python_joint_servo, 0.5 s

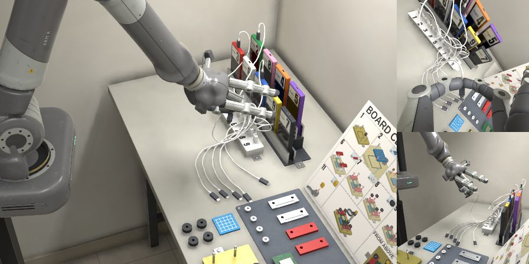R joints -14 16 9 134 3 -10 45, 563 215 201, 56 26 -79, 79 -44 42, 0, tips 0 -12 158, 30 126 156, 0 7 161, -30 126 156. Torso joints 843. Base. Camera 361 -1024 1251, 7 74 -67, 100 -9 1
arm.servo_j([-0.248, 0.285, 0.149, 2.338, 0.058, -0.166, 0.791])
arm.gripper.move(0.000)
arm.move_thumb(0.000, -0.012, 0.158)
arm.move_index(0.030, 0.126, 0.156)
arm.move_middle(0.000, 0.007, 0.161)
arm.move_ring(-0.030, 0.126, 0.156)
torso.move(0.843)
base.move(0.000, 0.000, 0.000)

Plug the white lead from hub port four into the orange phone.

arm.servo_j([-0.412, 0.333, 0.096, 2.248, 0.411, -0.439, 0.928])
arm.move_thumb(0.000, 0.007, 0.144)
arm.move_middle(0.000, -0.022, 0.137)
